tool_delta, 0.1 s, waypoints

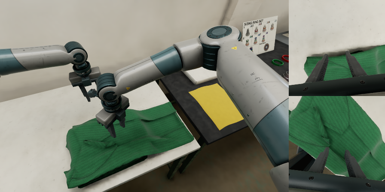R -116 569 308, -2 100 -2, 56 3 83, 50. L -254 554 486, 3 100 1, 94 -3 33, 55. Base. Head 0 48. Camera 736, 0 75 67, 100 0 0

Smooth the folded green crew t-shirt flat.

R552447510499500484500 L506434498500500500500 B500499500 E498502
